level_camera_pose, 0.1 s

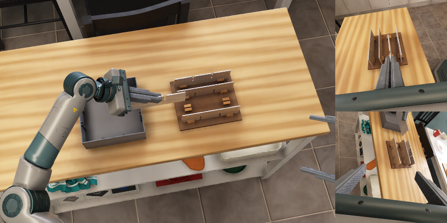R 375 978 292, -61 67 41, 15 -41 90, 128. L -38 1090 473, 76 63 15, 19 0 -98, 2. Base. Camera 2109, 0 93 37, 100 0 0
R594745323439567541515459590128 L491772368576563515519500402002 B500500500

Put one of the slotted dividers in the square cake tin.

R594745323439567542515458590128 L474773365576563514518500402000
